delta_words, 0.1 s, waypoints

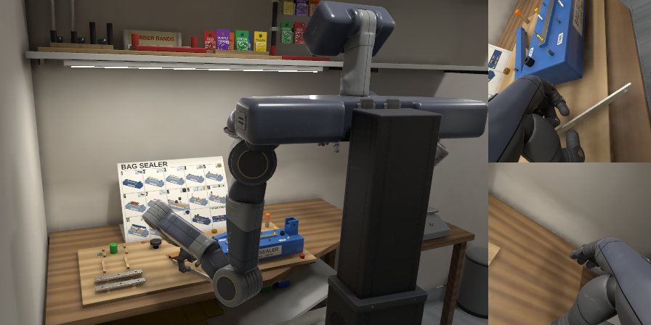R 317 295 1438, 0 100 0, -30 0 95, 96, tips 15 -12 123, 21 106 124, 4 106 125, -13 107 122, -28 104 102. L -139 628 1114, 0 100 0, -62 0 -78, 11, tips 17 -28 106, 17 -66 108, 6 -43 74, -10 -41 66, -21 -39 59. Base. Camera 657, 1 25 97, 100 -3 0

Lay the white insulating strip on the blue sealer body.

R right 0 L down 4 ccw 1 open 1t500500500i500500500m500500500r500500500l500500500 B500500500
